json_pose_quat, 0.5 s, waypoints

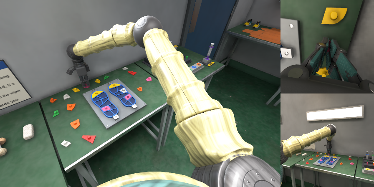R 938 -126 887, -1 1 -100, 100 -7 -1, 7. Base. Camera 120 -45 1481, 61 -39 -69, -54 -84 0
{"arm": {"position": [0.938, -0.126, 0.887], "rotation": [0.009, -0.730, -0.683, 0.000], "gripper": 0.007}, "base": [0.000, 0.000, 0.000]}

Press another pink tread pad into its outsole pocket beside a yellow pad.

{"arm": {"position": [0.896, -0.128, 0.938], "rotation": [0.007, -0.872, -0.490, 0.002], "gripper": 0.000}}
